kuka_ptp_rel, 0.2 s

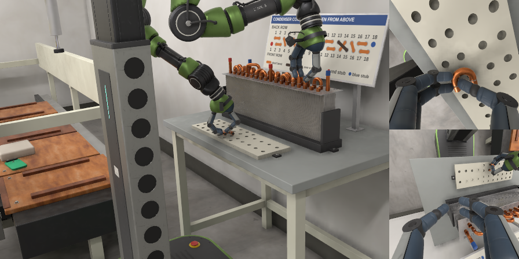R joints 22 -15 120 -21 -96 -116, 341 -324 285, 0 31 -95, 0 95 31, 18, tips 0 -18 145, 12 17 146, -12 17 147. L joints -53 -17 74 -35 -23 -131, 257 24 27, 0 0 -100, 84 -54 0, 7, tips 0 14 129, 12 -11 130, -12 -8 131. Torso joints 834. Base. Camera -520 -1291 522, 43 86 -29, 88 -46 -7

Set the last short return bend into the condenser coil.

R: PTP_REL {A1 -0.03, A2 -0.02, A3 0.26, A4 -0.01, A5 -0.23, A6 -0.06}
R: GRIP(17.7)
L: PTP_REL {A1 0.51, A2 -1.20, A3 2.93, A4 1.86, A5 -1.50, A6 -0.82}
L: GRIP(4.2)
